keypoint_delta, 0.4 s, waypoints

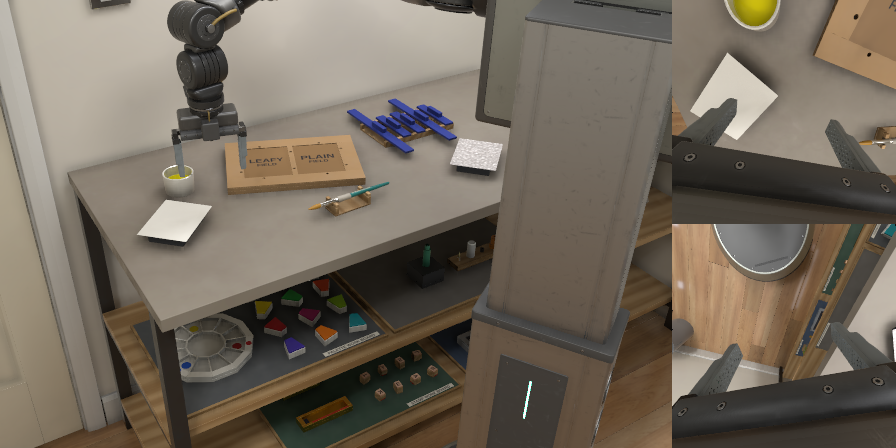R 497 715 1315, 0 100 0, -88 0 48, 110. L -245 746 1351, 0 100 0, 97 0 26, 110. Base. Camera 1661, 0 55 84, 100 0 0

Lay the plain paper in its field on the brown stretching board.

R500500500 L430511450502499439499499563 B500500500
